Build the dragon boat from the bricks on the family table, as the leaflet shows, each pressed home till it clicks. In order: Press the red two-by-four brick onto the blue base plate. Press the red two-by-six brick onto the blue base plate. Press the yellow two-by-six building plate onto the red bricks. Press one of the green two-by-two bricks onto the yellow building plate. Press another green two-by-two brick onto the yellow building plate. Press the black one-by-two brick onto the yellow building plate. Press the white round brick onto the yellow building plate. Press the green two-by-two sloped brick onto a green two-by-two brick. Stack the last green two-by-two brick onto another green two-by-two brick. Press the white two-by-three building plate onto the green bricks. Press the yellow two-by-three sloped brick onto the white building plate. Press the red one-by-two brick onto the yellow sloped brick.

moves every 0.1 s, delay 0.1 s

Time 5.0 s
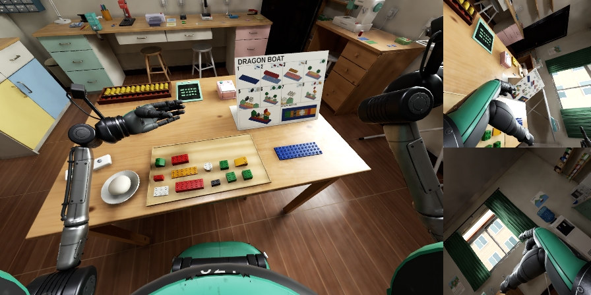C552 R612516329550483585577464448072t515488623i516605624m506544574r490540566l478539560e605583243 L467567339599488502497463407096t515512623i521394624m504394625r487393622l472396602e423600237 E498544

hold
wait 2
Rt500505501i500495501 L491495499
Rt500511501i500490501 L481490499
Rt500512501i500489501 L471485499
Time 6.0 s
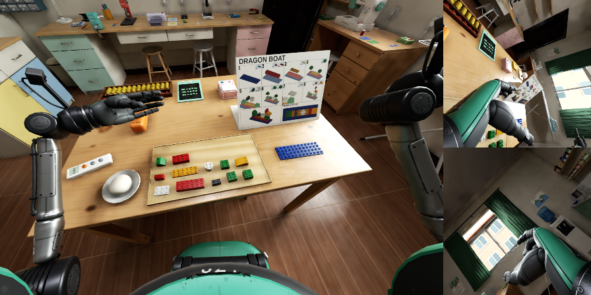C552 R613516328550483585577464447043t515507624i516585625m506544574r490540566l478539560e605583242 L450558339599488502497463407096t515512623i521394624m504394625r487393622l472396602e415597240 E498544

Rt500512500i500488500 L471485499
Rt500510500i500488500 L479489499
Rt500509500i500494500 L487493499
Rt500508500i500496500 L493496499
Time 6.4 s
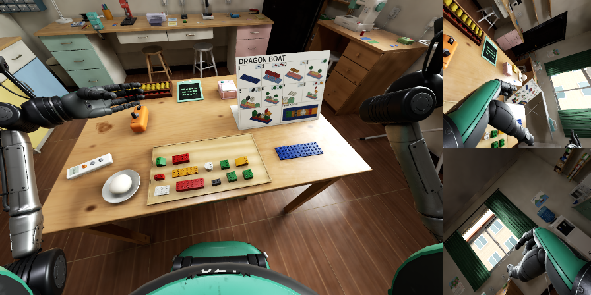C552 R613516328550483585577464447023t515520624i516572625m506544574r490540566l478539560e605583242 L439553338599488502497463407096t515512623i521394624m504394625r487393622l472396602e409593243 E498544

Rt500503500i499497500
Rt500499500i499500500
Rt501508498i501490498m500500499r500500499l501500499
Rt500502500i500498500m500500501r500501500
R499499501t500509498i501491498m500500499r500501499l500500499
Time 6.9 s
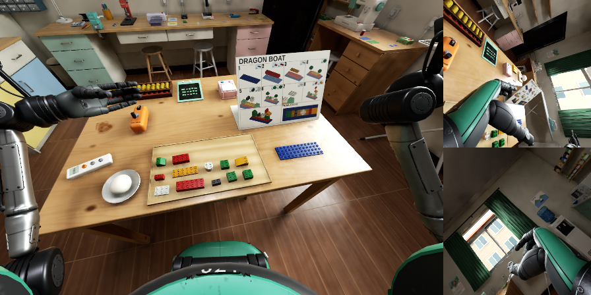C552 R613516328550483585577464447016t515525624i515568625m506544574r490540566l478539560e605583242 L437552338599488502497463407096t515512623i521394624m504394625r487393622l472396602e408593243 E498544

R496497503502498498500t499498501i499503501m500500501r500500501
R491494506504495496500e497502501
R486492509506493494500l500500501e495505502
R481490511508491493500e494505504 L500500500
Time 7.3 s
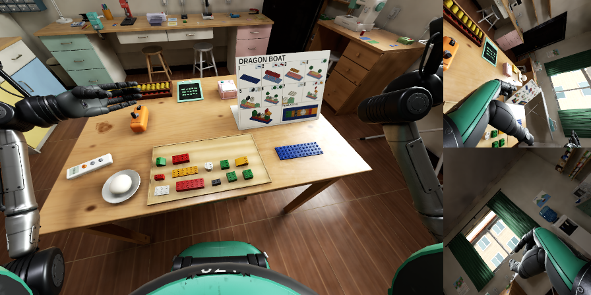C552 R611515330547479586578463449010t515529624i515565625m506543574r490540566l478539559e605584243 L438552338599488502497463407096t515512623i521394624m504394625r487393622l472396602e408593243 E498544

R474488514509488491500t500499500e493505504
R467487516509485489500e491506505
R459487517510482487500e490507505
R451489518510478486500e489507506
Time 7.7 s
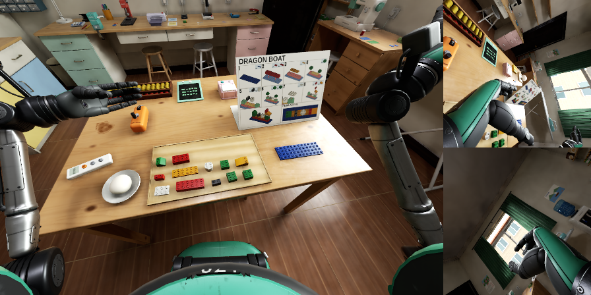C552 R599509336528463589581459458012t515528624i515566625m506544575r490540567l478539560e601586245 L438552338599488502497463407096t515512623i521394624m504394625r487393622l472396602e408593243 E498544

R442491519508475485500e488507507
R433496519506473483500e487507508
R425502518504470482500e486506509
R418509516501468482500e486506510
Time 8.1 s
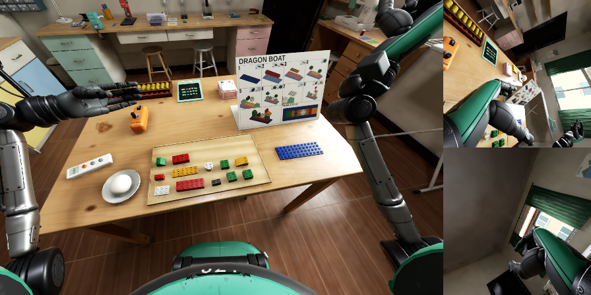C552 R573505344487451586581445481012t515527624i515566625m506544575r490540567l478539560e595589249 L438552338599488502497463407096t515512623i521394624m504394625r487393622l472396602e408593243 E498544

R413517513498467481500e485506510 L500500500
R410526510494466480500e484505510
R409534506489466479500e484504511
R410543502485468479500e484504512
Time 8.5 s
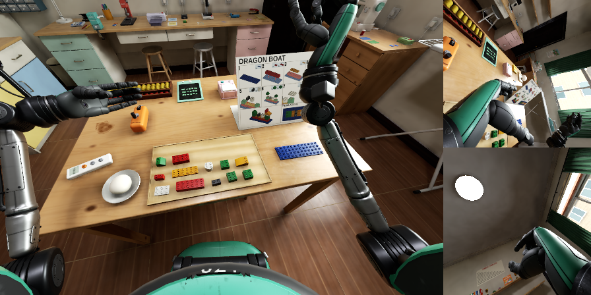C552 R539511349443460571567427513012t515527624i515566625m506544575r490540567l478539560e588592254 L438552338599488502497463407096t515512623i521394624m504394625r487393622l472396602e408593243 E498544

R415550498482471478500e483503512
R421556495479474477500e482502512
R429560491476477477500e482501511
R439563490475482477500e482501511
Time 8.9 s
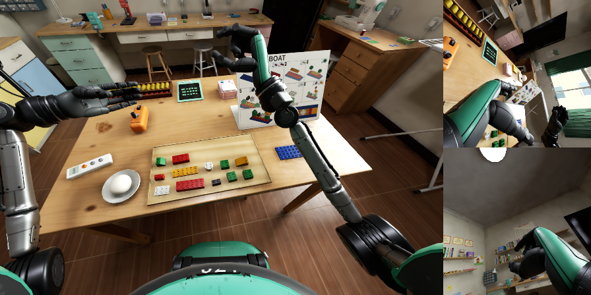C552 R495535348407502537522422558012t515527624i515566625m506544575r490540567l478539560e580594259 L438552338599488502497463407096t515512623i521394624m504394625r487393622l472396602e408593243 E498544

R449562488475486477500e483500511
R459560488475490477500e483499511
R468556488477494477500e484499511
R477552488479498478500e485498510
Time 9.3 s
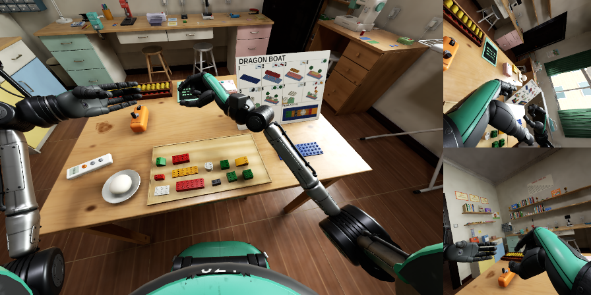C552 R472563343409541508484449584012t515527624i515566625m506544575r490540567l478539560e572594264 L438552338599488502497463407096t515512623i521394624m504394625r487393622l472396602e408593243 E498544

R484545489481501480500e487498508
R490539491484502482500e488498508
R494532492487503484500e489498507
R497526494489504487500e491498505
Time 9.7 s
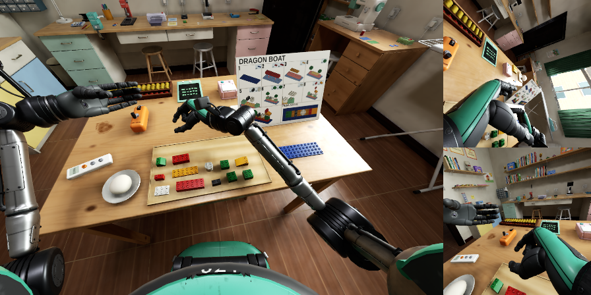C552 R465584337425566491473481594012t515527624i515566625m506544575r490540567l478539560e566593268 L438552338599488502497463407096t515512623i521394624m504394625r487393622l472396602e408593243 E498544

R498519495492504490500e493498504
R500514496495503492500
R501508498497502494500
R500503499
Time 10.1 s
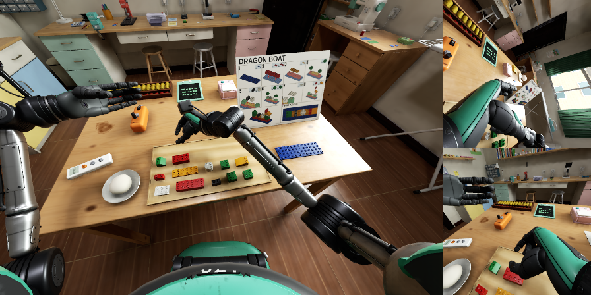C552 R464594335436575486477498597012t515527624i515566625m506544575r490540567l478539560e563593269 L438552338599488502497463407096t515512623i521394624m504394625r487393622l472396602e408593243 E498544

hold
R500500500500500500500
hold
hold
R501507499e506499500
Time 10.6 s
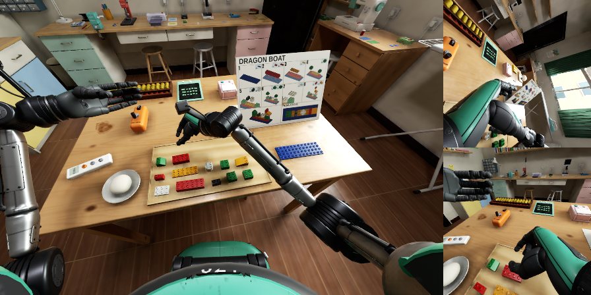C552 R464595335437577486477500597012t515527624i515566625m506544575r490540567l478539560e563592270 L438552338599488502497463407096t515512623i521394624m504394625r487393622l472396602e408593243 E498544

R502516498e509501497
R504525497e509504491
R504531497e507506488
R503530497
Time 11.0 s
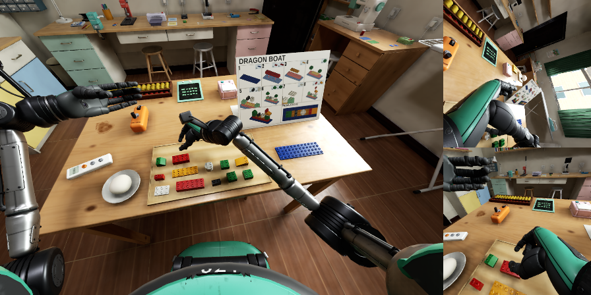C552 R465603334437577486477500597012t515527624i515566625m506544575r490540567l478539560e565593268 L438552338599488502497463407096t515512623i521394624m504394625r487393622l472396602e408593243 E498544

R503525497
R502517498
R502511499
hold
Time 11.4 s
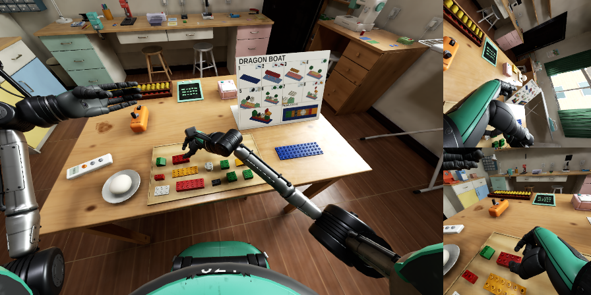C552 R466612333437577486477500597012t515527624i515566625m506544575r490540567l478539560e567595264 L438552338599488502497463407096t515512623i521394624m504394625r487393622l472396602e408593243 E498544

R500501499
hold
hold
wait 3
R495501499
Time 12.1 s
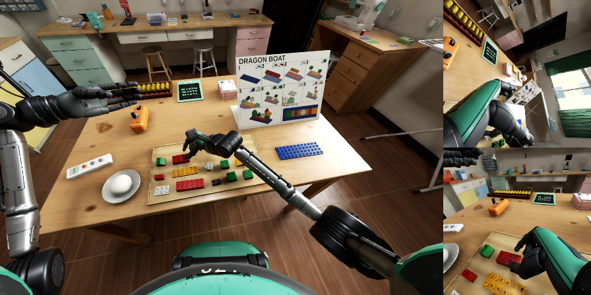C552 R467614333437577486477500597012t515527624i515566625m506544575r490540567l478539560e567596263 L438552338599488502497463407096t515512623i521394624m504394625r487393622l472396602e408593243 E498544

R489504498
R488507498
R490510498499501500500
R493510498e497500501
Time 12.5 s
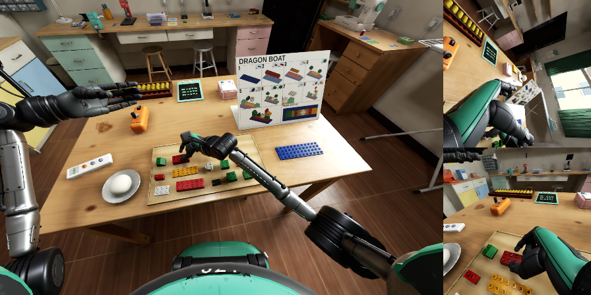C552 R463616332437577486477500597012t515527624i515566625m506544575r490540567l478539560e565596263 L438552338599488502497463407096t515512623i521394624m504394625r487393622l472396602e408593243 E498544

R497508499e503498503
R500505500
R501503500
hold
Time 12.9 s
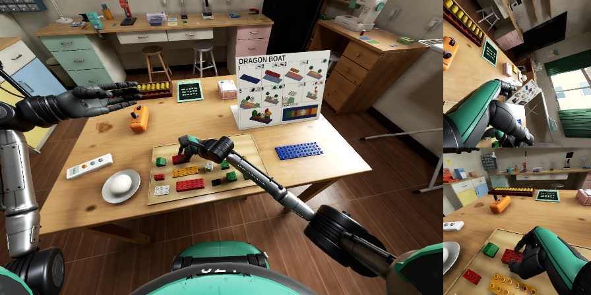C552 R461619332437576485478501598012t515527624i515566625m506544575r490540567l478539560e564596264 L438552338599488502497463407096t515512623i521394624m504394625r487393622l472396602e408593243 E498544

hold
Ri500497500
Ri500495500
Ri500495500
Ri500494500
Rt500501500i500493500
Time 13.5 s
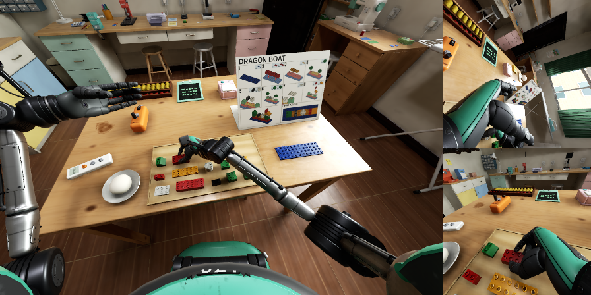C552 R461619332437576486478500598012t515527625i515564626m506543575r490540567l478539560e564596264 L438552338599488502497463407096t515512623i521394624m504394625r487393622l472396602e408593243 E498544

R500502499i501492500
Ri501491499
Rt500504499i501493498
Rt500508498i501491496m500500498r500500498l501500498
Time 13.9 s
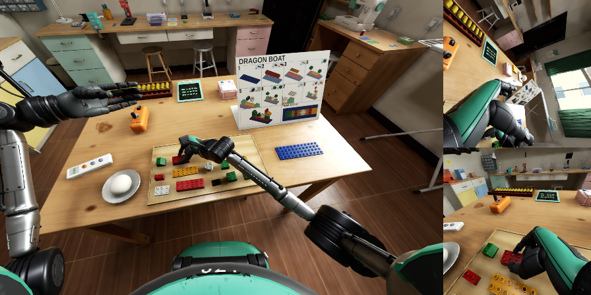C552 R461619332437576486478500598010t515526625i516559627m506543575r490540567l478539560e564596264 L438552338599488502497463407096t515512623i521394624m504394625r487393622l472396602e408593243 E498544

Rt500509498i501491496m500500497r500500497l501500497
Rt500508498m500500497r500500497
Rt500509498i502489497m500500497r500500497l500500497
Rt500510497i502488496m500500497r500500497
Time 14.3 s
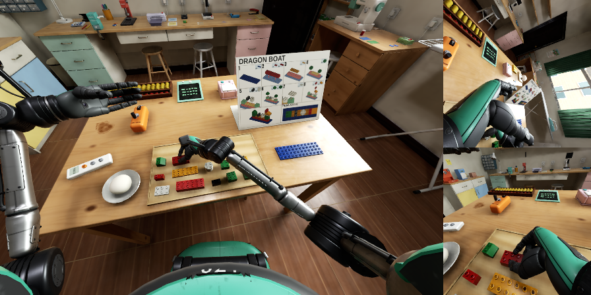C552 R461619332437576486478500598007t516529624i516558626m506544572r490540564l479539558e564596264 L438552338599488502497463407096t515512623i521394624m504394625r487393622l472396602e408593243 E498544

Rt500511497i502487495m500500497r500500497l501500498
Rm500500497r500500497l501501498
R500501499
R501495499t500512497m500500497r500501497l500500498
R504488500m500500497l500500498
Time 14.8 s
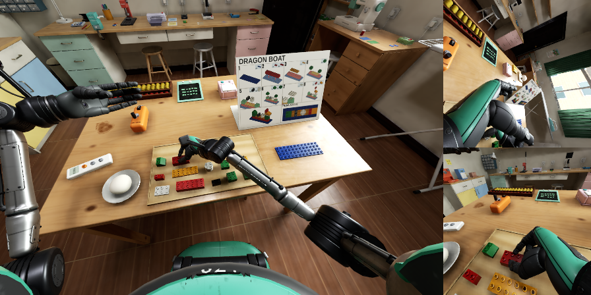C552 R461619332437576485478501598008t516528624i516557626m506544568r490540560l479540554e564596264 L438552338599488502497463407096t515512623i521394624m504394625r487393622l472396602e408593243 E498544

R516483502t500510498i502489497m500500497
R529483503t500507499i501493498m500500497r499501499l500501499
R542488504t500506499m500500499r499502500
R550493505500501501500m500500501l500501501
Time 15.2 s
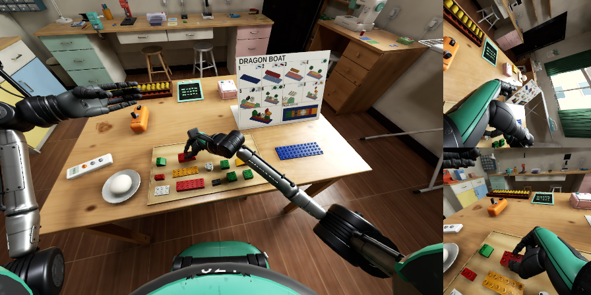C552 R470612332437576486478501598008t516528625i516557626m506544564r490541557l479540552e570595264 L438552338599488502497463407096t515512623i521394624m504394625r487393622l472396602e409593243 E498544

R554496505t500508498i501493497
R554498505t500509498i501491497e543486489
R554498506500501500500t500510498i502490497m500501499r500500499l500500499e542482489
R555498506t501511497i502489496m500501498r500501498
